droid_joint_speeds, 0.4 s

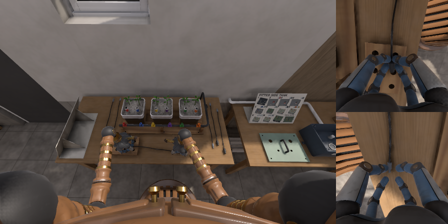R joints -28 -8 6 91 4 -81 75, 445 -85 41, 1 5 -100, 60 -80 -4, 37, tips 0 -28 179, 28 0 179, 0 28 179, -28 0 179. L joints -33 -12 41 94 22 -86 41, 458 289 66, 2 -24 -97, -65 -74 17, 18, tips 0 15 179, 16 -2 179, 2 -23 178, -23 2 178. Torso joints 617. Base. Head 0 57. Camera 103 1 1116, 54 0 -84, 0 -100 0

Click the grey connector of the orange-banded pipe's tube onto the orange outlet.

[-0.03, 0.04, -0.07, -0.18, -0.01, 0.14, 0.12, 0.81, 0.000, 0.000, 0.000, 0.000, 0.000, 0.000, 0.000, 0.000, 0.000, 0.000, 0.000, 0.000, 0.00, 0.00, 0.00, 0.00, 0.00, 0.00, 0.00, 0.98, 0.000, 0.000, 0.000, 0.000, 0.000, 0.000, 0.000, 0.000, 0.000, 0.000, 0.000, 0.000, 0.000, 0.000, 0.000, 0.000, 0.00, 0.00]
